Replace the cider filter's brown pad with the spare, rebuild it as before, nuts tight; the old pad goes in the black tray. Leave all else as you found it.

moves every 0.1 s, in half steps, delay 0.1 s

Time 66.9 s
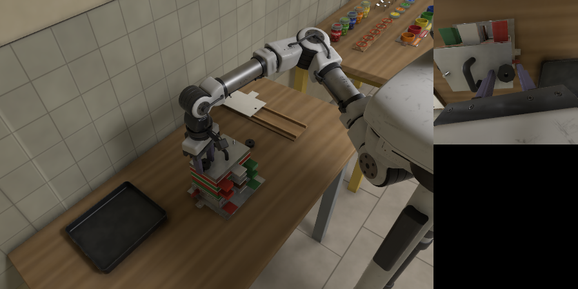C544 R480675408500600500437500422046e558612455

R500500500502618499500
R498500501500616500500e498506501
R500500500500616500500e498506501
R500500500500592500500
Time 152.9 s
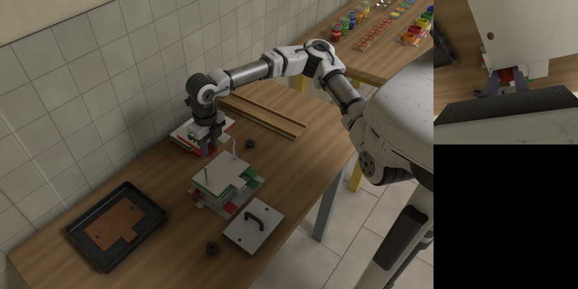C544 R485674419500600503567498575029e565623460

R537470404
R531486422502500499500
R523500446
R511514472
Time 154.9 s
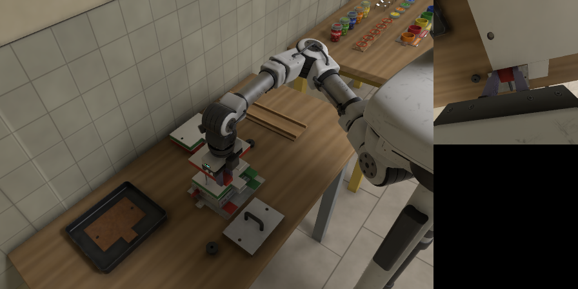C544 R494679397500600504567497574029e559622458

R501522502
R498530501
R500542500
R500550500
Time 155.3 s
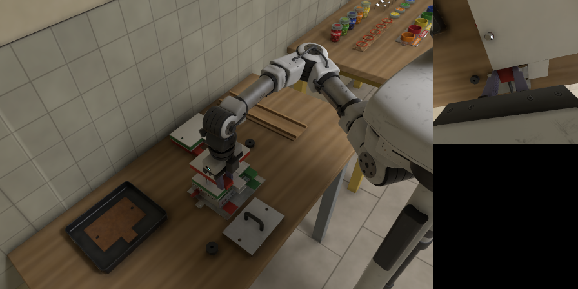C544 R494684397500600501567500574029e560626459

R500548500
R500538500
R500526500
R500516500
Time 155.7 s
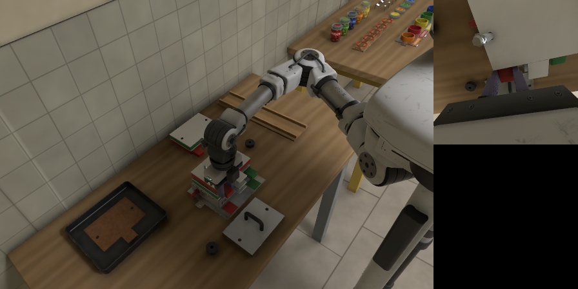C544 R494694397500600501567499574029e560630460

hold
hold
R501504502499500498515
hold
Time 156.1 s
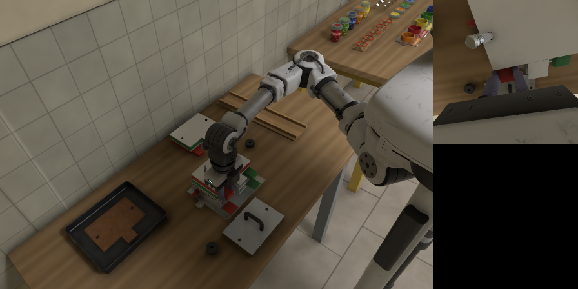C544 R494695397499600501567500574029e560631460

hold
hold
hold
hold
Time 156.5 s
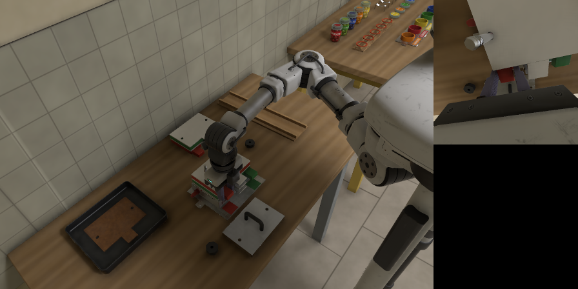C544 R494696397500600500567500574040e560632460

hold
hold
R500488500
R500472500
R499448503
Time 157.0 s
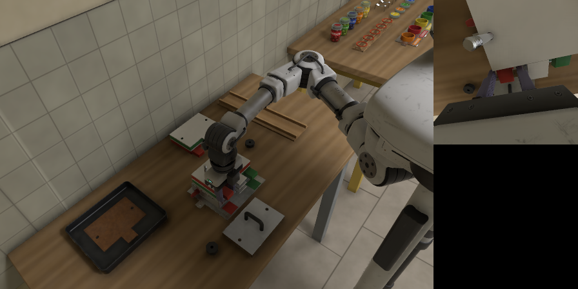C544 R494696397500600500567500574044e560631460

R500428507
R499420522
R498422539
R496436561
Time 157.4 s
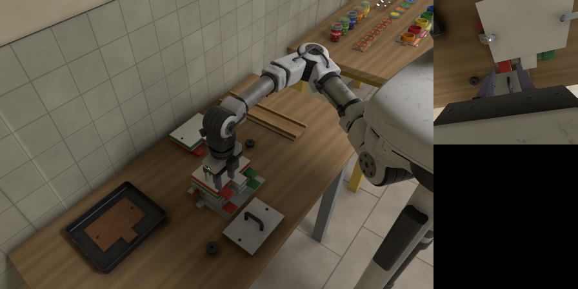C544 R494682399500600500567500574044e562625460

R496452580
R497472596
R496488606
R494502607
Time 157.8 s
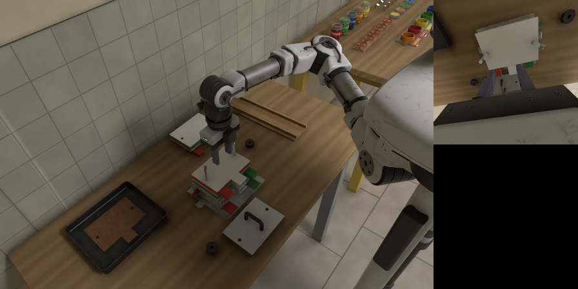C544 R493671415500600500567500574044e571622461

R494510607
R494516607
R496520606
R495526605
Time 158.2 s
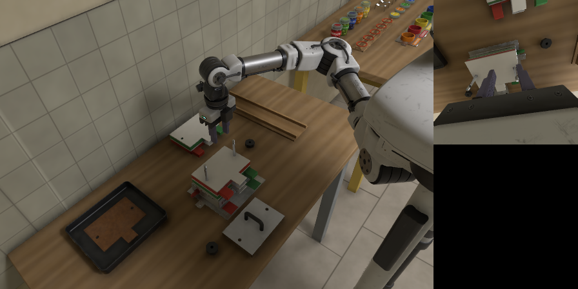C544 R492672435500600500567500574044e578625463

R495532602
R495536602
R496542599
R495552593
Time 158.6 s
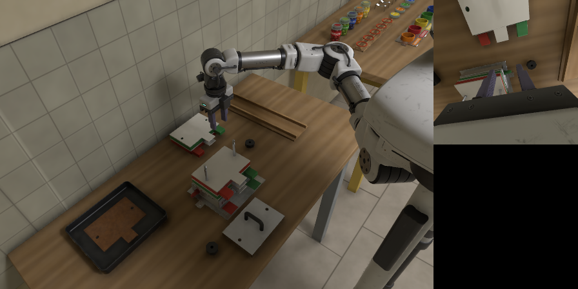C544 R491679459500600500567500574044e581629464

R494562581500500500500
R496570561
R498570542
R498554520
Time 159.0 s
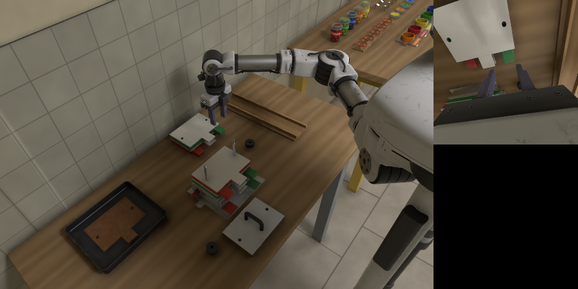C544 R490691477501600499567500574044e580636465

R499534506
R499518498
hold
R500500500
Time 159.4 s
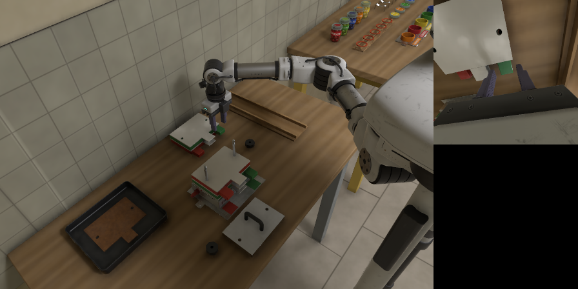C544 R490699479500600500567500574044e579640465

hold
hold
R498506501
R497516502
R498524501
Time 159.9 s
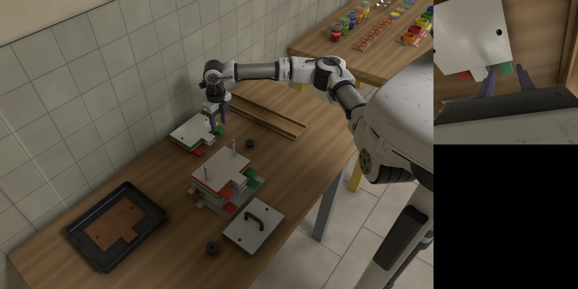C544 R489700479500600500567500574044e579640465

R499526498
R499524498
R500518500
hold
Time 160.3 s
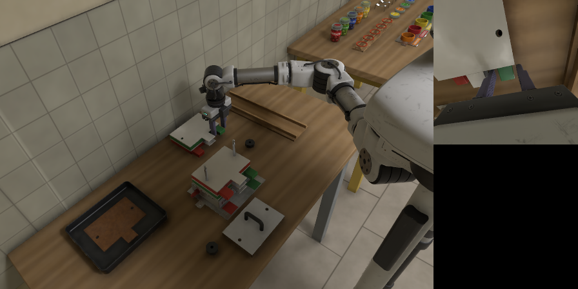C544 R489705479500600500567500574044e579643465

hold
hold
R500500500500500500460
R500500500500500500460
R500500500500500500460
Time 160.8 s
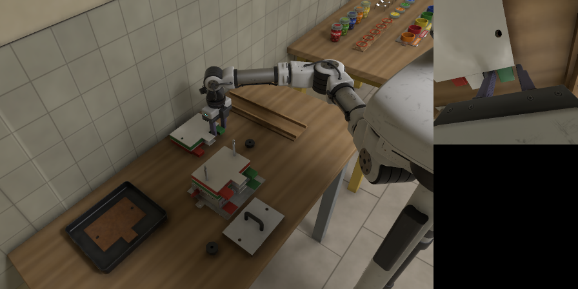C544 R489706479500600500567500574043e579643465

R500500500500500500464
hold
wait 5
R500488500
R500474500e502496503
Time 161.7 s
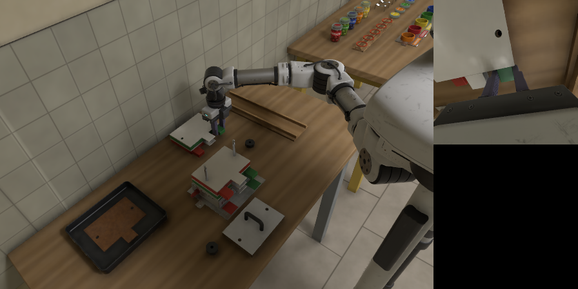C544 R489706479500600500567500574029e579643465

R501450494
R505430485
R512416466499500503500
R520416450
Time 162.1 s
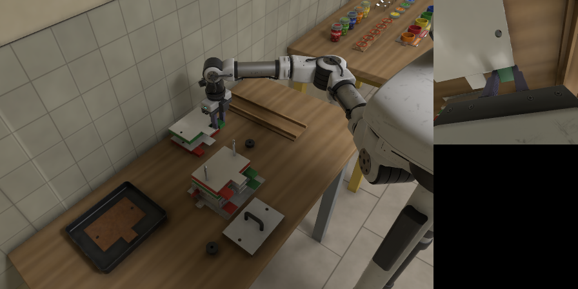C544 R490695477501600500567500574029e579639465

R529424433499500503500
R531432422
R534444415499500503500
R537454408499500503500
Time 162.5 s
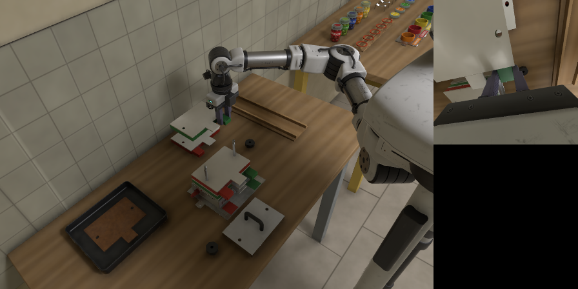C544 R496680463499600500567500575029e586631465

R539464405499500503500
R539468405
R539472405498500504500
R538476403
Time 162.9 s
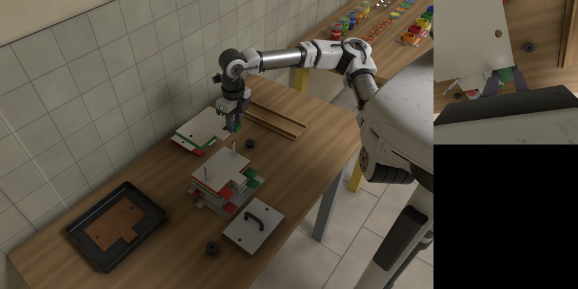C544 R503673446498600501567501575029e593627464

R538480403
R535484409499500503500
R528492428
R519500448
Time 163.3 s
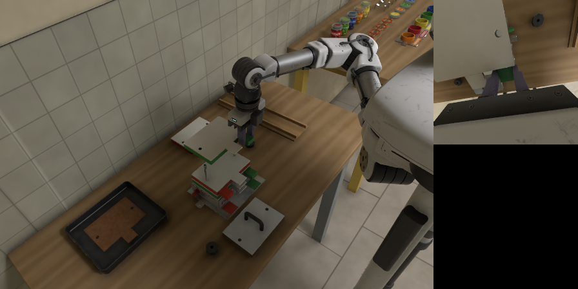C544 R513669424497600501566502575029e596623463

R510510470
R503514489
hold
R500502500
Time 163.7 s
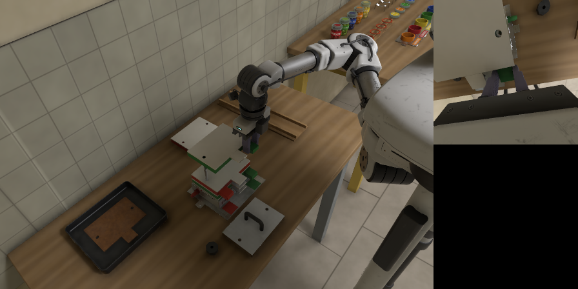C544 R515671419497600500567502575029e595623463

R500498500499500503500
hold
hold
hold
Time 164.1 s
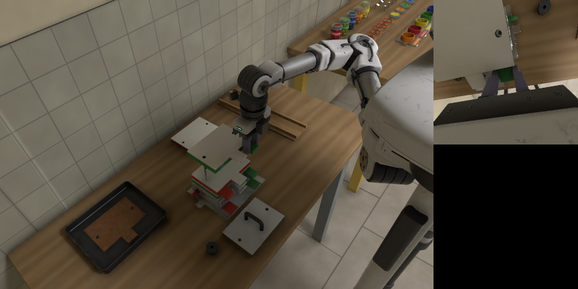C544 R515671419496600499567503575029e596623463

R499506498501502502500
R501514497
R502518499
R502518499501500502500
R500518500
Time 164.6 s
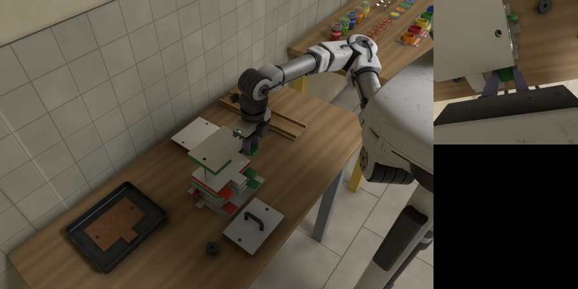C544 R515673419496600500567503574029e596624464

R499518498
R500518500
R500518500
R500516500500500496500
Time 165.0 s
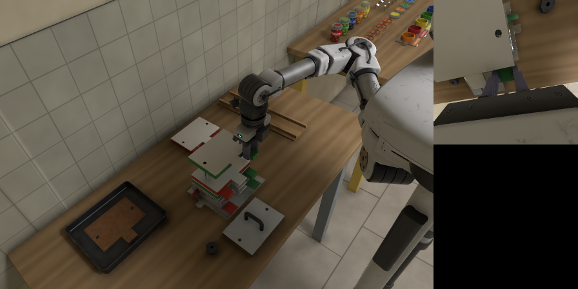C544 R515678419496600501567502574029e596626464

R499516498500500493500
R499524498
R500532500
R500536500
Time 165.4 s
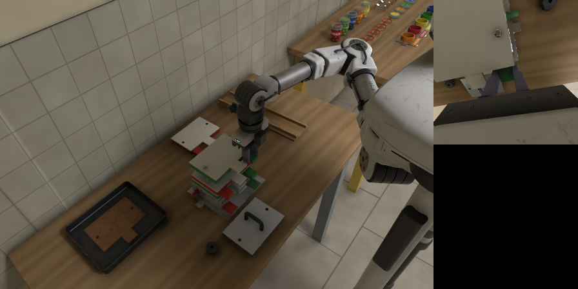C544 R515682419500600501567500574029e593627464

R500536500
R499528498500500500500
R500518500
hold
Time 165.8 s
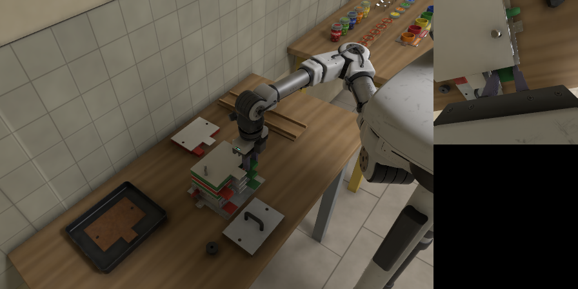C544 R515689419500600501567499574029e593631465

R500502500
hold
hold
R500502500500500500515
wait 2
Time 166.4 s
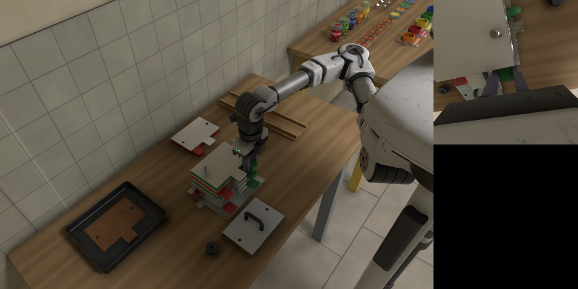C544 R515690419500600500567500574029e593631465

hold
hold
hold
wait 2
R500488500
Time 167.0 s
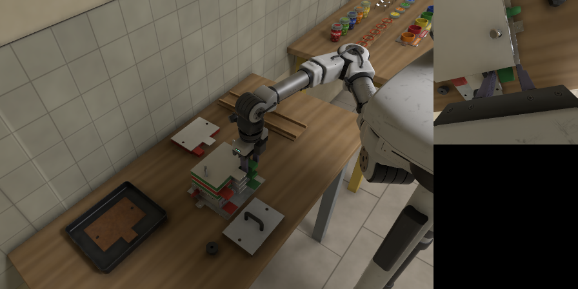C544 R515691419500600500567500574044e593631465

R500472500
R497446502
R493430507
R478430518
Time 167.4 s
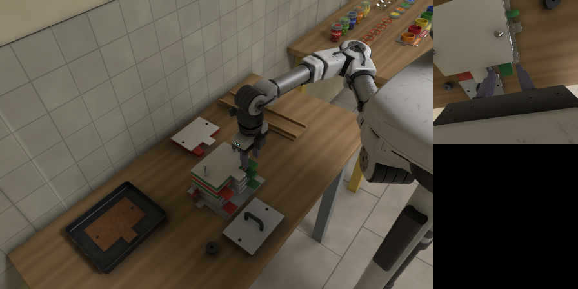C544 R514683419500600500567500574044e593628464

R464442532
R443460548
R428478562
R419498570
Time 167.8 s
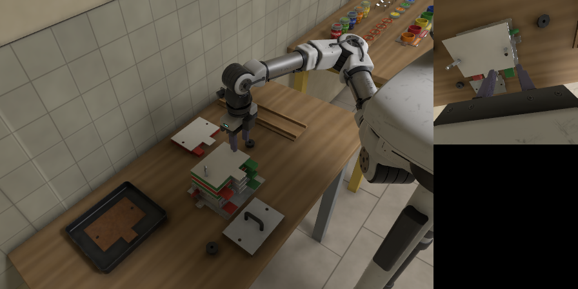C544 R505672427500600500567500574044e589623464

R416512574
R417524571
R419532570
R422546568
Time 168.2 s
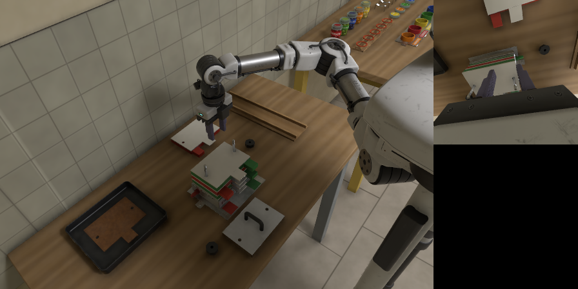C544 R487674441500600500567500574044e577625463

R428560562500500500500
R439578553
R451590542
R469594529
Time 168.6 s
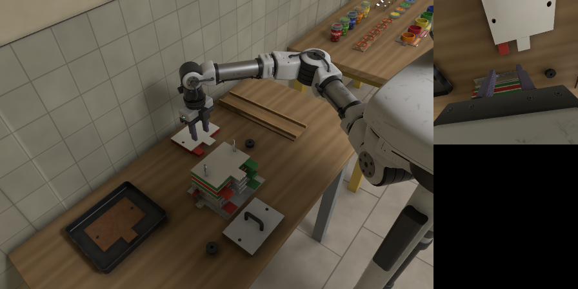C544 R473687453501600499567500574044e565631461

R482588516
R490568506
R497542502
R500520500
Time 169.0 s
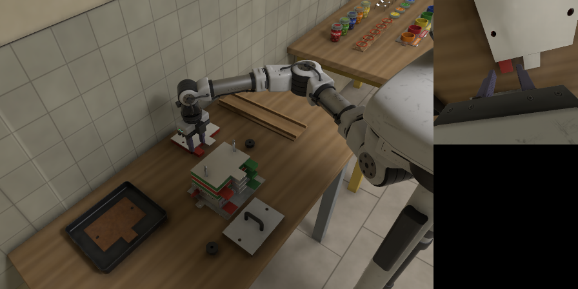C544 R469703457501600500567500574044e560640460

hold
hold
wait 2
R500508500500498500500
R498516501
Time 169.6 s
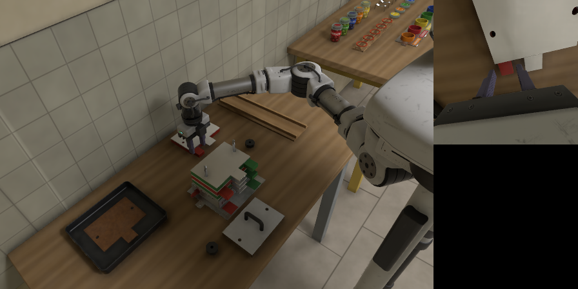C544 R469705457500600500567500574044e560641460

R498524501500498500500
R500526500
R500522500
R500516500
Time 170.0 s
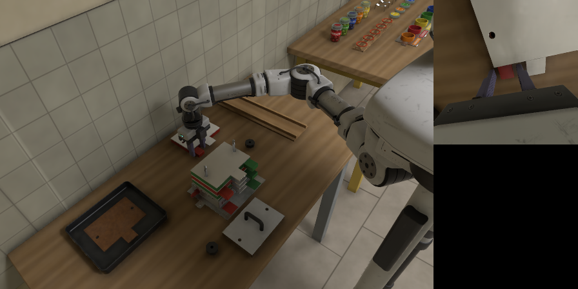C544 R469709457500600500566500575044e560643460

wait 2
R500500500
hold
R500500500500500500460
R500500500500500500460
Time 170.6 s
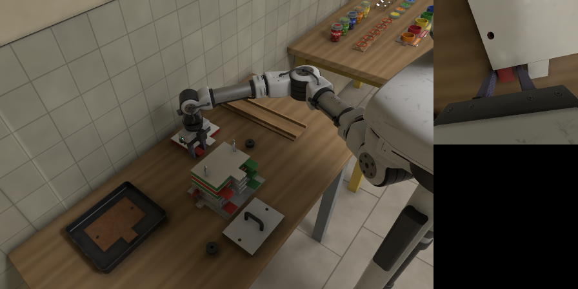C544 R469711457500600500566500575044e560644460

R500500500500500500460
R500500500500500500462
hold
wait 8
R500488500
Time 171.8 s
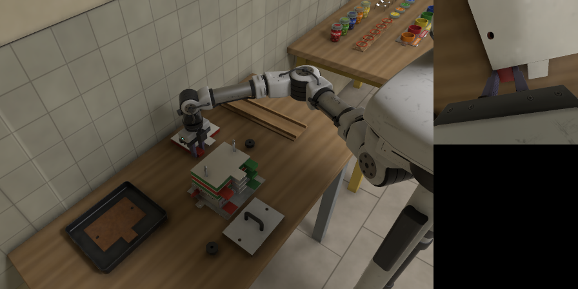C544 R469711457500600500566500575029e560644460

R502474499
R503448493
R507428484
R513414468503500501500e514460503
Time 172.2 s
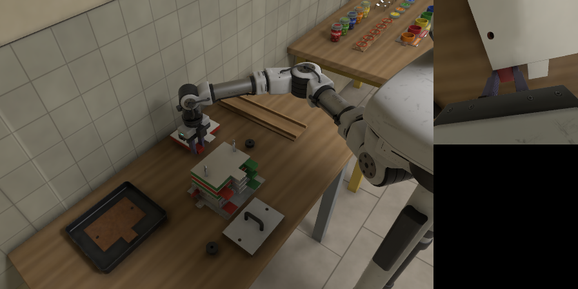C544 R470706456500600499566501575029e560642460

R520412450e517460504
R527418434
R530426424502500499500
R534440415504500500500
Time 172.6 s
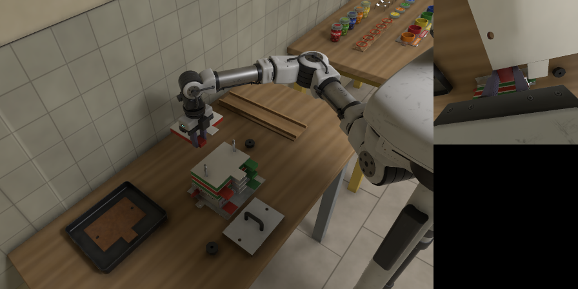C544 R475687444500600500566500575029e564633461

R534446410
R537452408
R539458407502500499500
R539462405
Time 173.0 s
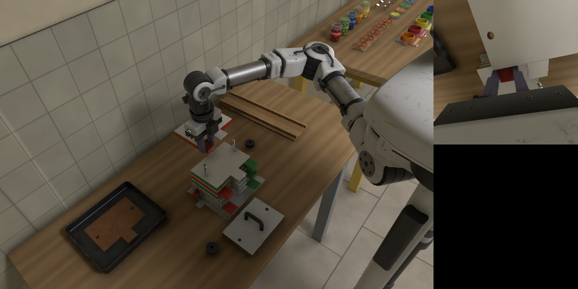C544 R482676426500600502567499575029e566626461

R538466403502498499500
R537470404503498501500
R537476408
R530488427502500499500
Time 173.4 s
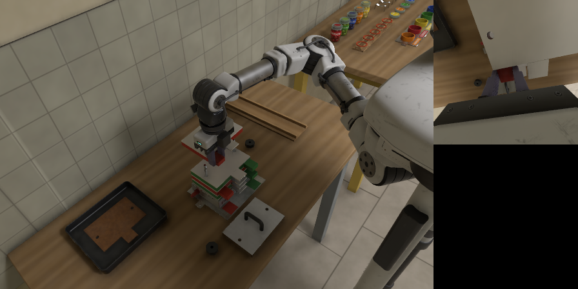C544 R490670406499600504566498575029e564620459

R521498447
R510510470
R503514489
R501510497
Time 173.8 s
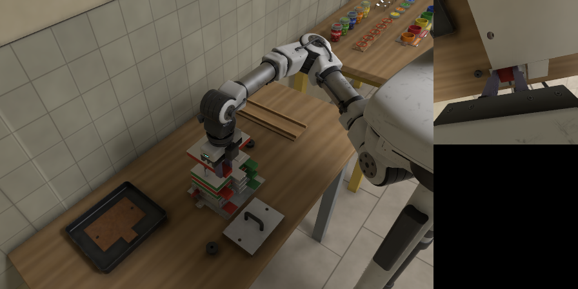C544 R494670397500600504566497575029e560618457

hold
R500500500503500501500
hold
hold
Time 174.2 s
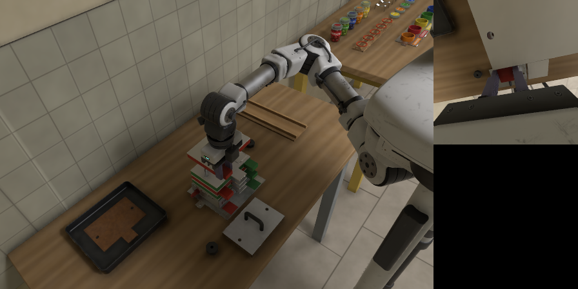C544 R494671397500600504566497575029e560618457

hold
R500504500
R500512500
R500518500503500501500
R501520502
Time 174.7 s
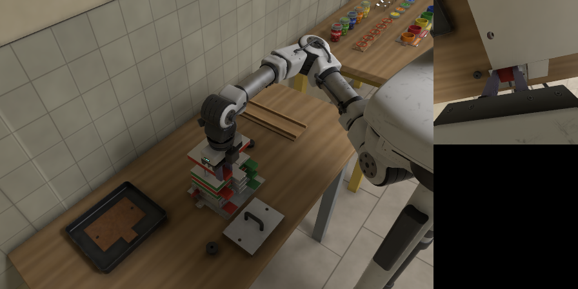C544 R494673397500600504566497575029e560619457

R500518500
R500518500
R500518500
R500518500
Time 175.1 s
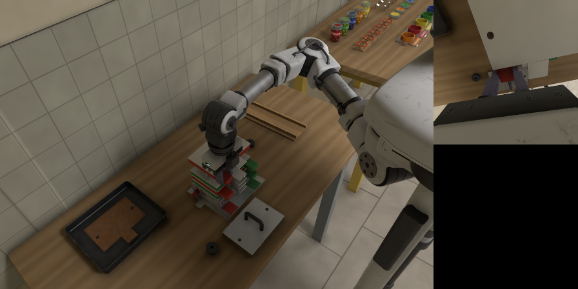C544 R494677397500600505566497575029e559620458

R500516500496500500500
R500518500493500500500
R498522501
R498524501498500501500
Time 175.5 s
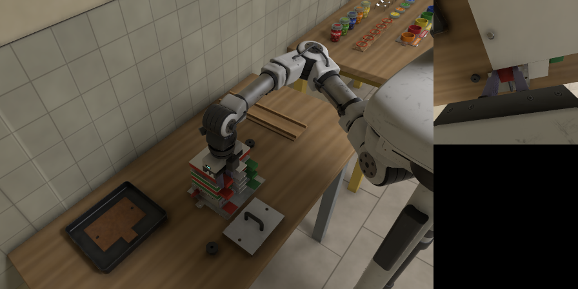C544 R495681397500600501566499575029e560624459

R500520500
R503516501
R501508502
R498502501
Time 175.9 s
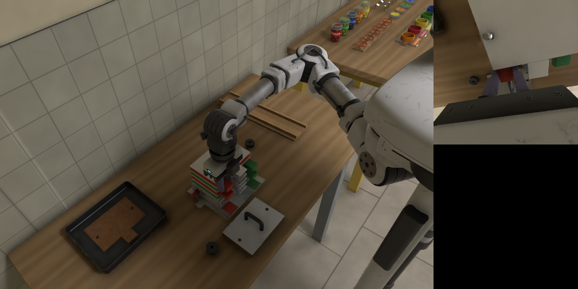C544 R495685397500600500566500575029e561626459

hold
hold
R500504500500500500515
hold
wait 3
